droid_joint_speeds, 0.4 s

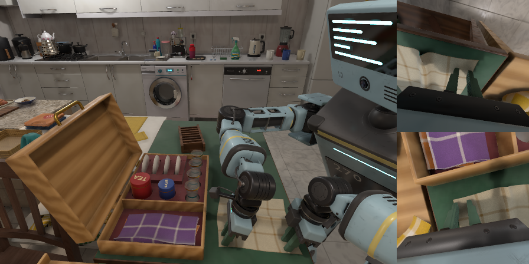R joints 129 21 -98 94 76 -88 -74, 582 -100 816, 27 -17 -95, -54 -84 0, 20. L joints 128 21 -95 120 -105 77 -112, 440 -1 816, 25 -18 -95, 55 84 -2, 19. Torso joints 288. Base. Camera 849 241 1386, -42 -78 -46, -88 48 -1

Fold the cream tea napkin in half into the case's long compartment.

[-0.01, -0.10, 0.01, -0.13, 0.00, 0.00, -0.03, 0.82, 0.00, 0.10, 0.00, 0.00, 0.01, -0.02, -0.11, 0.82, 0.000, 0.000, 0.000, 0.000]
